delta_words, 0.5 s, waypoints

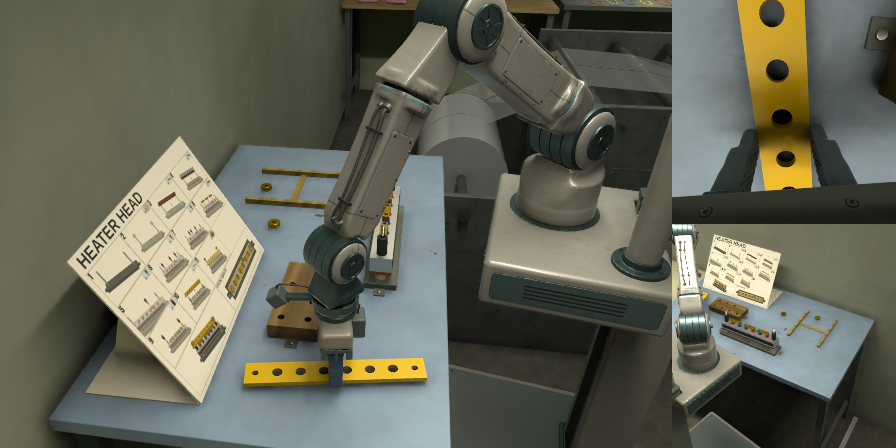R -5 680 639, -1 100 0, -4 0 100, 42. Base. Camera 702, 0 54 84, 100 1 0

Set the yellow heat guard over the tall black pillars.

R right 11 up 97 away 38 ccw 8 close 10
